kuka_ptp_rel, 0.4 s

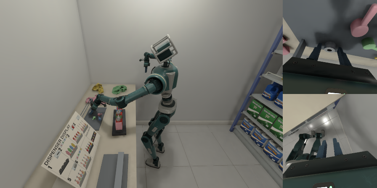R joints 126 80 -109 126 -76 100 35, 332 -333 281, 0 0 -100, 18 -98 0, 22. L joints 60 42 -73 64 -135 56 -125, 645 379 28, 49 21 -85, -39 92 0, 52. Torso joints 441. Base. Camera -207 1205 883, 31 -81 -50, -93 -38 4

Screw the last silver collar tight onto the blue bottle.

L: PTP_REL {A1 -0.01, A2 -0.01, A3 0.01, A4 -0.05, A5 0.00, A6 -0.02, A7 -0.02}
L: GRIP(26.9)
